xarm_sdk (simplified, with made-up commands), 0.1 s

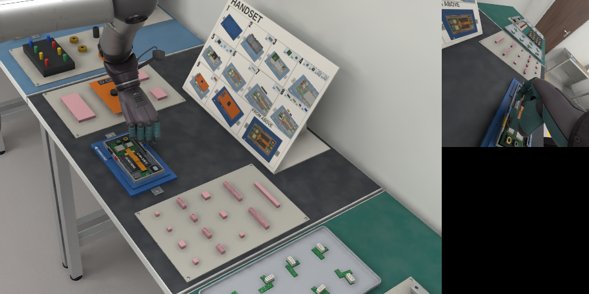R 493 16 50, 0 0 -100, -1 -100 0, 8, tips 18 30 107, 18 64 108, 7 43 74, -10 40 66, -22 39 60. Base. Camera -64 -952 979, 48 59 -64, 81 -58 7
arm.set_servo_cartesian([492.6, 16.2, 50.3, 179.7, 0.0, -0.5])
arm.set_gripper_position(75)
arm.move_thumb(17.6, 30.3, 106.9)
arm.move_index(17.6, 63.9, 107.6)
arm.move_middle(6.6, 43.5, 73.9)
arm.move_ring(-9.6, 40.0, 66.0)
arm.move_little(-21.7, 39.1, 59.6)
base.move(0.0, 0.0, 0.0)

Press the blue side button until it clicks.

arm.set_servo_cartesian([492.8, 16.0, 55.4, 179.7, 0.0, -0.5])
arm.set_gripper_position(72)
arm.move_thumb(17.6, 30.2, 107.3)
arm.move_index(17.5, 63.8, 107.5)
arm.move_middle(6.6, 44.0, 74.4)
arm.move_ring(-9.6, 40.0, 66.1)
arm.move_little(-21.5, 39.1, 59.8)
